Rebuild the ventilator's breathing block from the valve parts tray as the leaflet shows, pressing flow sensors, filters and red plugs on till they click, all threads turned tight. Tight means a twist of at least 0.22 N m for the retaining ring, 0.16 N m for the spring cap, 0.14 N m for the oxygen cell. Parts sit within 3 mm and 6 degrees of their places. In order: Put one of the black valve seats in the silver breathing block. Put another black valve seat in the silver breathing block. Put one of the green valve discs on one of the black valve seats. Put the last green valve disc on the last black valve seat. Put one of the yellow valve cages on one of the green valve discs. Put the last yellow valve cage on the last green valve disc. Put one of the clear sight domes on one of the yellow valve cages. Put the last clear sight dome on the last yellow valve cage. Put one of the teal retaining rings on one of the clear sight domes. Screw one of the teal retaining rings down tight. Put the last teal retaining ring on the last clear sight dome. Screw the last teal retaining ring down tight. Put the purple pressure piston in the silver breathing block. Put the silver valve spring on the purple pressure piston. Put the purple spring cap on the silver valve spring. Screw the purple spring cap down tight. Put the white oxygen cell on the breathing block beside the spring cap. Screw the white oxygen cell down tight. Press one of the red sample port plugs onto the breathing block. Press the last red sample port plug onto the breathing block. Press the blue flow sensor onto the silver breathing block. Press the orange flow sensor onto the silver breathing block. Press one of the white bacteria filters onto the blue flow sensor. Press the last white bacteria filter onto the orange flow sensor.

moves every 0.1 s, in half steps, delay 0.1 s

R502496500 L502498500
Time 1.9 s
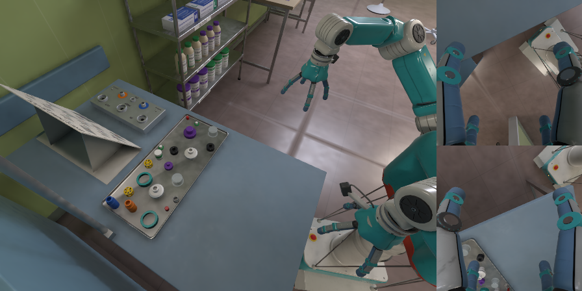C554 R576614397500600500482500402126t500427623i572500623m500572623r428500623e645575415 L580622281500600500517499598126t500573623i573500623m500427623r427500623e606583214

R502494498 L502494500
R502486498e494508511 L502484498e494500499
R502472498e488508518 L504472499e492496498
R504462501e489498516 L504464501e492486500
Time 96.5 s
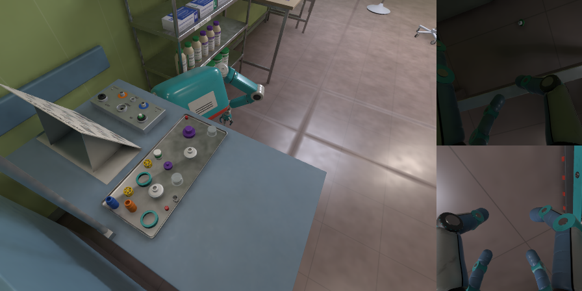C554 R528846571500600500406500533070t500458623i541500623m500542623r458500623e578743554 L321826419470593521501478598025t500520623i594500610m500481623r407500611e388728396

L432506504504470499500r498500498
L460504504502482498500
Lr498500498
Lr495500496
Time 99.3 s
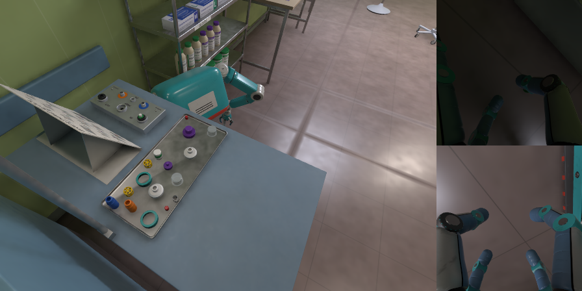C554 R528846571500600500406500533070t500458623i541500623m500542623r458500623e578743554 L301870445463593504418466545027t500520623i594500611m500480623r404500609e374772434

L508518512502488500500
L505510507502494500500
L502502502
hold
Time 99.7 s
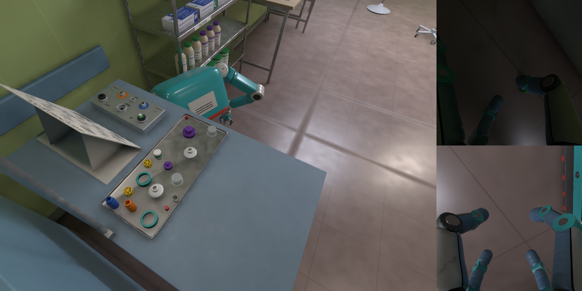C554 R528846571500600500406500533070t500458623i541500623m500542623r458500623e578743554 L302874448463593502414465538027t500520623i594500611m500480623r404500609e374774437

hold
L500498500
L500500502
L496506509500498502500
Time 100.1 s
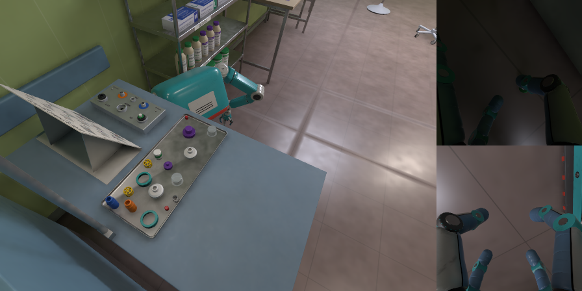C554 R528846571500600500406500533070t500458623i541500623m500542623r458500623e578743554 L302874448463593502415465538027t500520623i594500611m500480623r404500609e374774438

L494514517501498504500
L496518522501498504500
L494518521501500504500
L494518521501498504500
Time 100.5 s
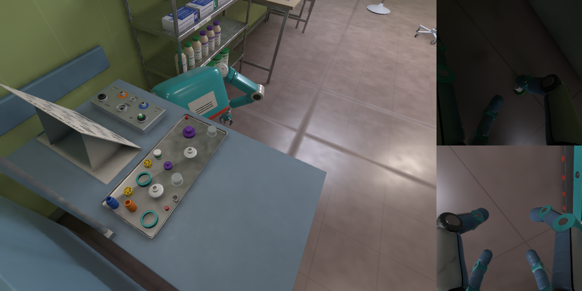C554 R528846571500600500406500533070t500458623i541500623m500542623r458500623e578743554 L301878452461592502415463537027t500520623i594500611m500480623r404500609e372776443

L494516521501498504500
L497510514
hold
hold
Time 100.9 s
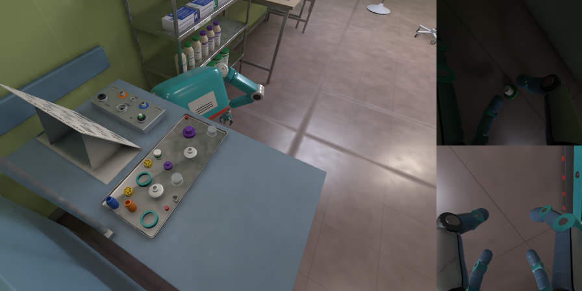C554 R528846571500600500406500533070t500458623i541500623m500542623r458500623e578743554 L300881455458591502416460536027t500520623i594500611m500480623r404500609e370777448

L500496500
hold
L500498500
L500502500t500496499i502500498m500505498r501500500
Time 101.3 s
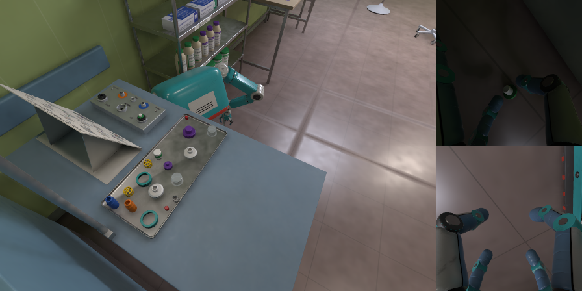C554 R528846571500600500406500533070t500458623i541500623m500542623r458500623e578743554 L300881455458591502416460536027t500520623i594500611m500480623r404500609e370777448

L500506500t500498500m500501500r499500499
L502508500t500497499m500504499r500500499
L502510502t500501501i503500497m500499501r498500498
L502510502i502500498r497500497
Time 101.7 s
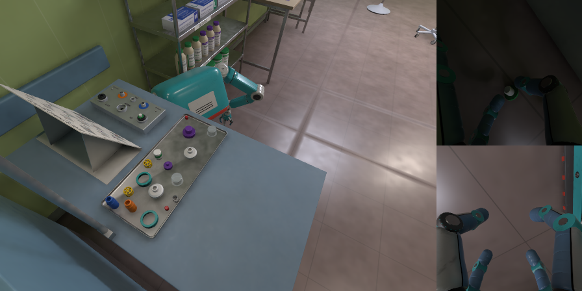C554 R528846571500600500406500533070t500458623i541500623m500542623r458500623e578743554 L301883455458591502416460536021t500518622i593500611m500483622r406500611e368778451

L500508500r498500498
L500504500
L502504500i502500498
L502504502r498500498
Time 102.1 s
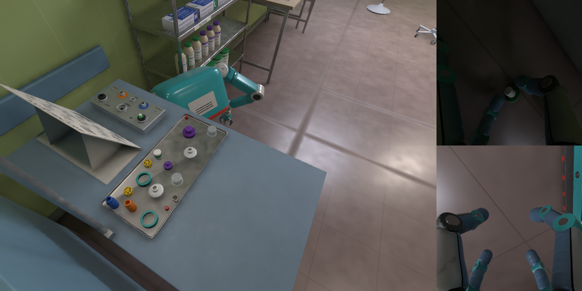C554 R528846571500600500406500533070t500458623i541500623m500542623r458500623e578743554 L301885455458591502416460536024t500519623i592500612m500482623r407500612e366777454

L500502500i504500496r498500498
L500500500
L500500500r498500498
Lr498500498
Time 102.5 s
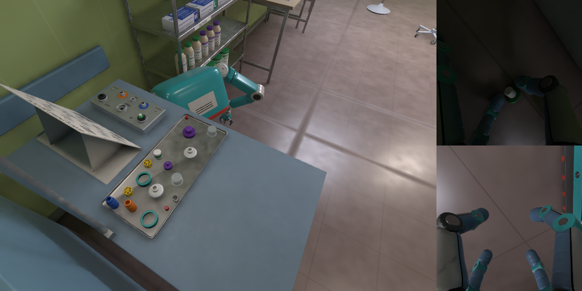C554 R528846571500600500406500533070t500458623i541500623m500542623r458500623e578743554 L301886455458591502416460536024t500519623i592500612m500482623r409500613e364777457

L500498500
hold
Lr496500497
hold
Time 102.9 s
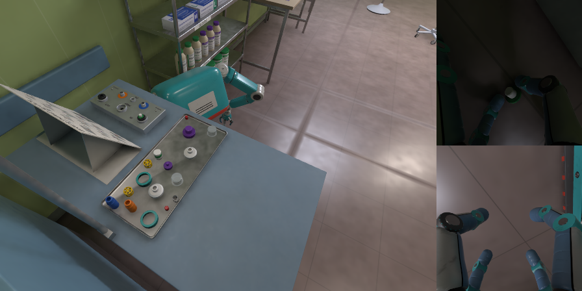C554 R528846571500600500406500533070t500458623i541500623m500542623r458500623e578743554 L301886455458591502416460536024t500519623i592500612m500482623r410500614e364777457

hold
Lr497500497
L500498502r497500497
Lr497500497
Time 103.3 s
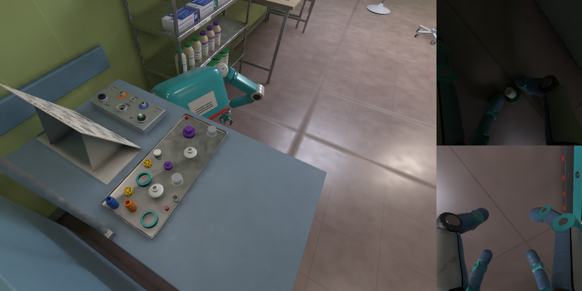C554 R528846571500600500406500533070t500458623i541500623m500542623r458500623e578743554 L301886455458591502416460536024t500519623i592500612m500482623r407500611e363777457

L500496502
Lr497500497
Lr497500497
hold
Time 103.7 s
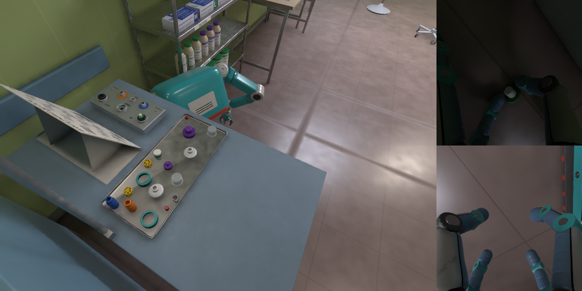C554 R528846571500600500406500533070t500458623i541500623m500542623r458500623e578743554 L301886456458591502416460536024t500519623i592500612m500482623r407500612e363777457

hold
hold
L502498500
Lt500495500m500504500
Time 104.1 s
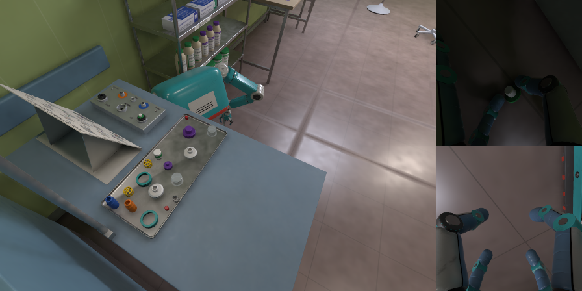C554 R528846571500600500406500533070t500458623i541500623m500542623r458500623e578743554 L301886456458591502416460536024t500519623i592500612m500482623r408500612e363777457

Lt500494499
L500498500t500494500m500505500
Lt500495500m500505500
Lt500495500m500505500
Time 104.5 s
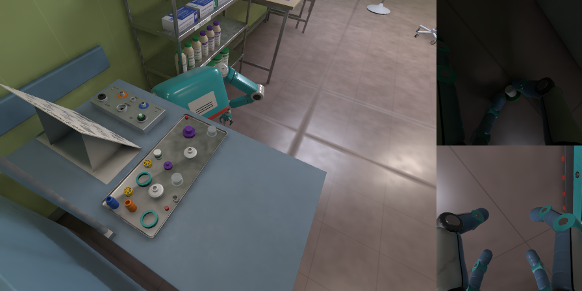C554 R528846571500600500406500533070t500458623i541500623m500542623r458500623e578743554 L301886456458591502416460536014t500513623i592500612m500485623r408500612e363777458

Lt500495500m500505500
Lt500497500m500502500
Lt500496498i503500497m500506497r497500497
Lt500493495i501500500m500511493r499500500
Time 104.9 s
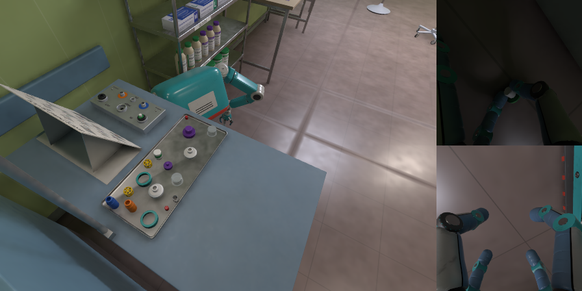C554 R528846571500600500406500533070t500458623i541500623m500542623r458500623e578743554 L301886456458591502416460536009t500510624i592500612m500488624r408500612e363777458

Li497500502r503500502
Lt500492496i496500503m500511495r505500503
Li495500504r505500504
Li494500504r506500504
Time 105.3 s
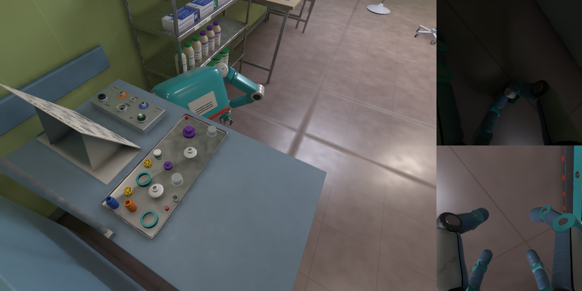C554 R528846571500600500406500533070t500458623i541500623m500542623r458500623e578743554 L301886456458591502416460536007t500510623i589500614m500489623r412500615e363777458

hold
hold
L500492500i496500502m500511494r505500503
L500488498i495500503r505500503
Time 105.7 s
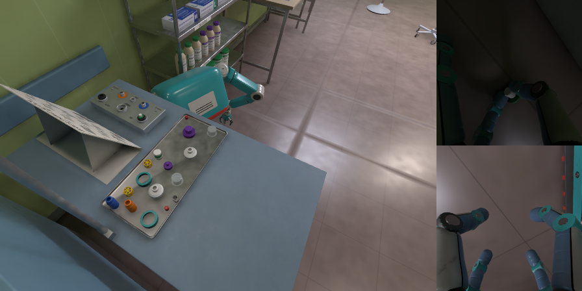C554 R528846571500600500406500533070t500458623i541500623m500542623r458500623e578743554 L301886456458591502416460536007t500509623i584500618m500489623r417500618e364777457

L500482498
L501474496i496500502e524496452
L503464486498500498500
L507458477499502494500
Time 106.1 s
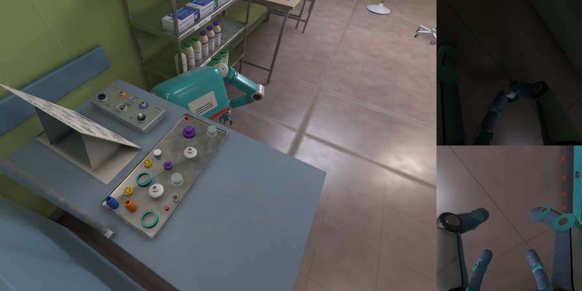C554 R528846571500600500406500533070t500458623i541500623m500542623r458500623e578743554 L301882455459591502415461536007t500510623i579500621m500489623r421500621e369777447

L508458469499502494500i498500501
L509464465499502494500
L507478477499502496500
hold
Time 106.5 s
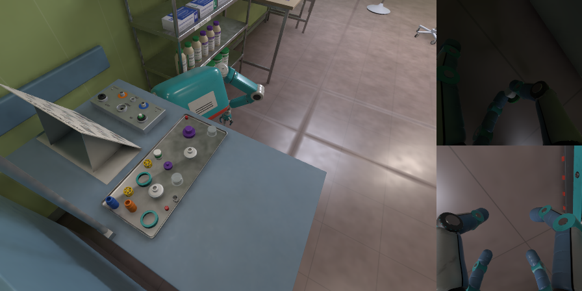C554 R528846571500600500406500533070t500458623i541500623m500542623r458500623e578743554 L302874448463593501414465538007t500510623i577500622m500489623r421500621e373773436

L500498500
hold
L498496500
L498492500500502500500
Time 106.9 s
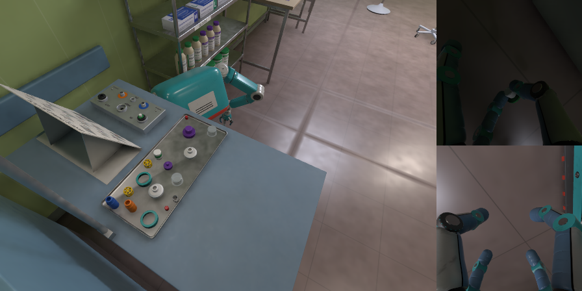C554 R528846571500600500406500533070t500458623i541500623m500542623r458500623e578743554 L303874448463593501414466538007t500510623i576500622m500489623r421500621e372773436

L497488495500506500500
L494480489498510500500
L489470483498514502500
L488460479496520501500
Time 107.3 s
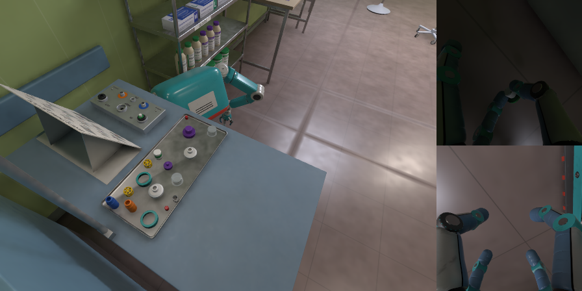C554 R528846571500600500406500533070t500458623i541500623m500542623r458500623e578743554 L301871446463593503417466543007t500510623i576500622m500489623r421500621e372770432

L485452472496524501500
L482444468496528501500
L481438463494532501500
L483434462494534501500
